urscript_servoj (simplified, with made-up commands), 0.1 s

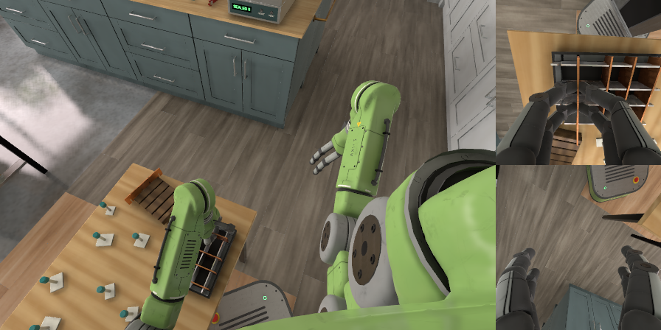R joints 36 -27 82 60 115 154 0, 384 -414 973, 0 0 -100, 19 98 0, 126, tips 18 -74 147, 18 74 147, -18 74 147, -18 -74 147. L joints -34 -6 9 109 121 147 114, 350 18 841, 0 0 -100, -77 64 0, 0, tips 19 5 146, 18 -7 146, -18 -7 146, -18 6 146. Torso joints 758. Base. Camera 98 -24 1591, 51 -17 -84, -32 -95 0
right: servoj([0.6218, -0.4798, 1.4372, 1.0515, 2.0033, 2.6917, 0.0010])
right: rq_move(0)
right: set_thumb([0.018, -0.074, 0.147])
right: set_index([0.018, 0.074, 0.147])
right: set_middle([-0.018, 0.074, 0.147])
right: set_ring([-0.018, -0.074, 0.147])
left: servoj([-0.5892, -0.1080, 0.1648, 1.8997, 2.1051, 2.5633, 1.9966])
left: rq_move(255)
left: set_thumb([0.019, 0.005, 0.146])
left: set_index([0.018, -0.007, 0.146])
left: set_middle([-0.018, -0.007, 0.146])
left: set_ring([-0.018, 0.006, 0.146])
set_torso([0.758])
set_base([0.000, 0.000, 0.0000])

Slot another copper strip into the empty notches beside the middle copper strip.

left: servoj([-0.5887, -0.0997, 0.1294, 1.8953, 2.1625, 2.4900, 2.0531])
left: set_thumb([0.019, -0.021, 0.130])
left: set_index([0.018, 0.028, 0.122])
left: set_middle([-0.018, 0.028, 0.122])
left: set_ring([-0.018, -0.029, 0.121])
set_base([0.000, 0.000, -0.0006])
